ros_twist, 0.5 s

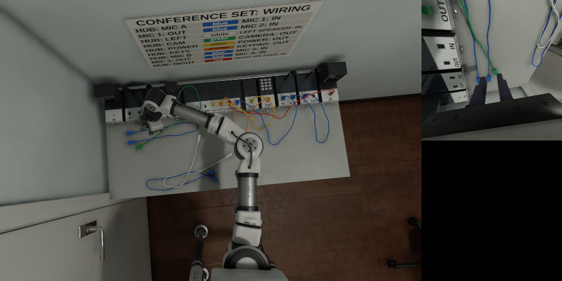R 686 372 122, -31 25 -92, -88 -43 18, 24. Base. Camera 489 109 1319, 13 1 -99, 4 -100 0

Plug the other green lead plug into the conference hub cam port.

twist: {linear: {x: -0.054, y: 0.035, z: -0.097}, angular: {x: 0.97, y: 0.21, z: 0.10}}
gripper: {position: 0.024}
cmd_vel: {linear: {x: 0.000, y: 0.000}, angular: {z: 0.000}}
